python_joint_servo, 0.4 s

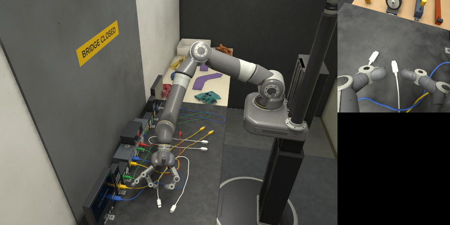R joints -1 63 44 100 7 16 -9, 497 490 80, -8 67 -74, 97 21 8, 25, tips 0 -25 158, 30 125 156, 0 23 160, -30 124 157. Torso joints 868. Camera 225 1206 1047, 24 -78 -58, -96 -27 -3
arm.servo_j([-0.011, 1.108, 0.764, 1.737, 0.130, 0.287, -0.163])
arm.gripper.move(0.025)
arm.move_thumb(0.000, -0.025, 0.158)
arm.move_index(0.030, 0.125, 0.156)
arm.move_middle(0.000, 0.023, 0.160)
arm.move_ring(-0.030, 0.124, 0.157)
torso.move(0.868)

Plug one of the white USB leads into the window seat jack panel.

arm.servo_j([-0.001, 1.331, 0.805, 1.490, -0.044, 0.563, -0.428])
arm.move_thumb(0.000, -0.026, 0.157)
